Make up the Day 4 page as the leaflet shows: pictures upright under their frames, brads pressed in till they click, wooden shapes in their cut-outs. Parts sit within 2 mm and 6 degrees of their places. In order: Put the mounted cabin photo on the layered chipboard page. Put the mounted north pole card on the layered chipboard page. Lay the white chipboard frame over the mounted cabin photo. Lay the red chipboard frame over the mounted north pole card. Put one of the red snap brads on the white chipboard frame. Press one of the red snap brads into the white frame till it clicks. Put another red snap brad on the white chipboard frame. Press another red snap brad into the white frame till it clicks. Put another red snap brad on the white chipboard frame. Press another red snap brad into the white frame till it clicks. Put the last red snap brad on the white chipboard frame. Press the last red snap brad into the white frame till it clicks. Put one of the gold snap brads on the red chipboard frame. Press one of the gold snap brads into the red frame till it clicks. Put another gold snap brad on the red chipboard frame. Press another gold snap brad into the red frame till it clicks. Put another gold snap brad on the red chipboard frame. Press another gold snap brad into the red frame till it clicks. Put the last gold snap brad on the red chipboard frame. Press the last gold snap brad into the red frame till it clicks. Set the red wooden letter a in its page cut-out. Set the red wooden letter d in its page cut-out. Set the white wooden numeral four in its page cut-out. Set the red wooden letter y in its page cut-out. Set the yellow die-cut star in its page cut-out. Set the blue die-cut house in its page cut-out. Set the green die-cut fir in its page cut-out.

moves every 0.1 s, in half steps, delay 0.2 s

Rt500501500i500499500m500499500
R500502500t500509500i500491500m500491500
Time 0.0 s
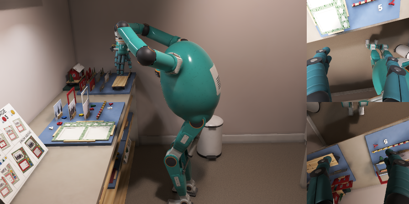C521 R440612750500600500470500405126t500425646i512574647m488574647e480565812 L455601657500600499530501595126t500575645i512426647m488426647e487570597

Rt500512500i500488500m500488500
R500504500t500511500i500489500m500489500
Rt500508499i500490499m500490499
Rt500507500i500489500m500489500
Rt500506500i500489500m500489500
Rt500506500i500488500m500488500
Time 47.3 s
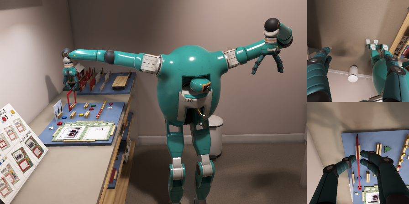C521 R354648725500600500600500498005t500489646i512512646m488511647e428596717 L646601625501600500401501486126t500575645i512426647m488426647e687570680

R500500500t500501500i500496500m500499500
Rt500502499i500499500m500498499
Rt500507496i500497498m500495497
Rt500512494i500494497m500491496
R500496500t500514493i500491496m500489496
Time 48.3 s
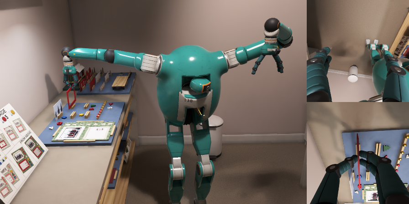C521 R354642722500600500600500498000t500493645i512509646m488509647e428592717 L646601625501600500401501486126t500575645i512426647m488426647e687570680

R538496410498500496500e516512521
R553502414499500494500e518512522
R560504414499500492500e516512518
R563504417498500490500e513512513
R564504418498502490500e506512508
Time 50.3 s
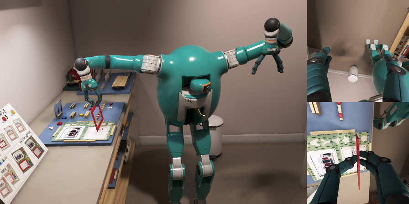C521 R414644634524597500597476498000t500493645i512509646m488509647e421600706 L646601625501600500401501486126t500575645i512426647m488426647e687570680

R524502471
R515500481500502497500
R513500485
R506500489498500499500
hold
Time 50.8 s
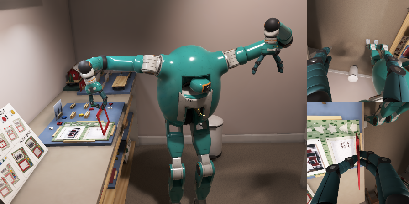C521 R422644623528596500596472497000t500493645i512509646m488509647e416599696 L646601625501600500401501486126t500575645i512426647m488426647e687570680

R500500500
hold
R500502500
R500512500496498499500t500512495m500489495
R497524500493496499500
R499524502
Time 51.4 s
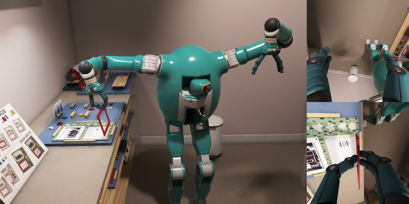C521 R423645623528596499596472497000t500493645i512509646m488509647e416599696 L646601625501600500401501486126t500575645i512426647m488426647e687570680

R499518502497498500500
R500510500
hold
hold
Rt500506497i500495498m500494497
Rt500499500i500499500m500499500
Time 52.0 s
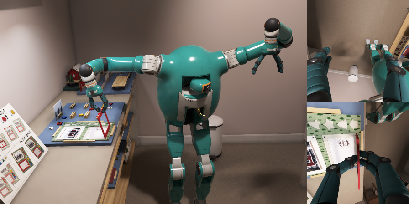C521 R422649623528596497596472501000t500493646i512510646m488509647e417602698 L646601625501600500401501486126t500575645i512426647m488426647e687570680

Rt500498500i500501500m500501500
Rt500497500i500503500m500503500
Rt500497500i500504500m500504500
Rt500491500i500509500m500508500
Rt500486500i500513500m500512500
Ri500509501
hold
Ri500501500
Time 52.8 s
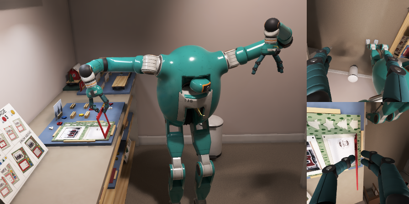C521 R422649623528596497596472501017t500483646i512518646m488516647e417602698 L646601625501600500401501486126t500575645i512426647m488426647e687570680

hold
hold
R494502495
R483506486
R468514476
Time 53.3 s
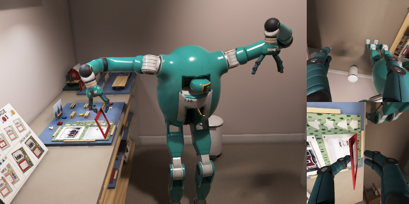C521 R422649623528596497596472500030t500476646i512522646m488523647e417602698 L646601625501600500401501486126t500575645i512426647m488426647e687570680

R456522469
R452530471
R451540475
R453546485
R461548494
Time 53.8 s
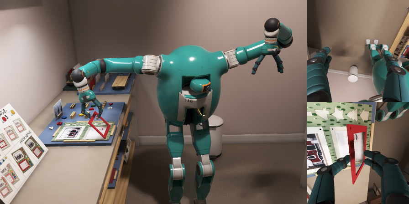C521 R412655616529596497596471500030t500476646i512522646m488523647e414602691 L646601625501600500401501486126t500575645i512426647m488426647e687570680

R472548500
R480548502
R492544501
R500538500
R500526500502500501500
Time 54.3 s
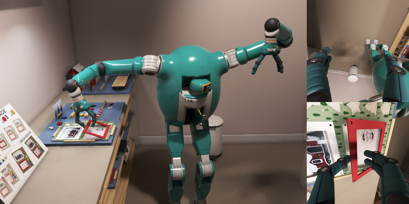C521 R404668615529596497596471500030t500475646i512522646m488523647e413606687 L646601625501600500401501486126t500575645i512426647m488426647e687570680

R496512499
R490502500
R486500501
R484498500
R483496499
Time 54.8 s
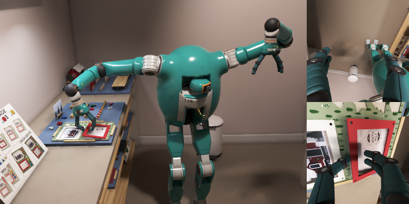C521 R402673615528596497596472500030t500476646i512522646m488523647e413608686 L646601625501600500401501486126t500575645i512426647m488426647e687570680

R492484501500500503500
R508468506501500508500
R530458514500502518500
R553456520503502531500
R560466521505502532500e511480540
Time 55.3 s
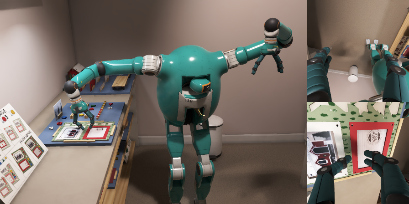C521 R401668616524597498597476500030t500476646i512522646m488523647e413606686 L646601625501600500401501486126t500575645i512426647m488426647e687570680

R553478517504502527500e508502525
R532488511502502517500e505516512
hold
hold
R500500500
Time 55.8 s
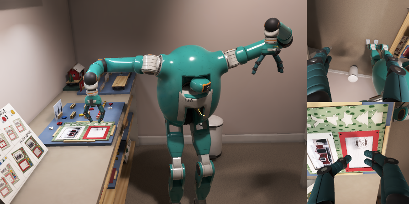C521 R413661620500600500600500498030t500476646i512522646m488523647e416603695 L646601625501600500401501486126t500575645i512426647m488426647e687570680

R500500500500500500500
R500500500
hold
R500502510t500502500i500499500m500498500
R496504527500498500500t500506498i500496499m500495499
R490510556502496501500t500502499i500499500m500498499
R485514588502496501500t500507498i500495499m500495499e542524578
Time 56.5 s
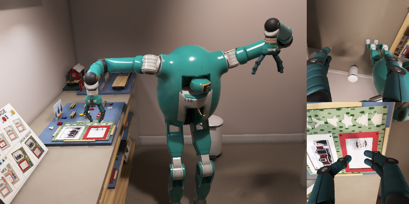C521 R413661622500600500600500498028t500477646i512522646m488522647e416604696 L646601625501600500401501486126t500575645i512426647m488426647e687570680

R480518610500494500500t500501500i500500501m500499500e562542598
R477520623500492500500t500505499i500496499m500496499
R479520620503494500500t500497502i500501501m500502501e576524588
R482518607503494500500m500502501e572530570
R487514582t500496501e556520548
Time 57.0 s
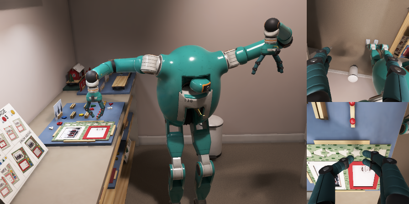C521 R408666648500600500600500504018t500483644i512518646m488518646e429610717 L646601625501600500401501486126t500575645i512426647m488426647e687570680

R490508554502498501500
R494504526502498501500
R498504509
hold
hold
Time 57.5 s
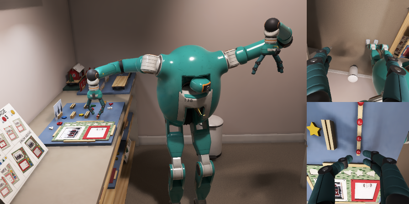C521 R406668664500600501600500507024t500479645i512520647m488520647e442613729 L646601625500600500401501486126t500575645i512426647m488426647e687570680

hold
R501512498t500501500i500499500m500499500
R501524498t500504499i500496499m500496499
R501528498t500501500i500499500m500499500
R503524500t500503499i500497499m500497499
R503514500t500501500i500499500m500499500
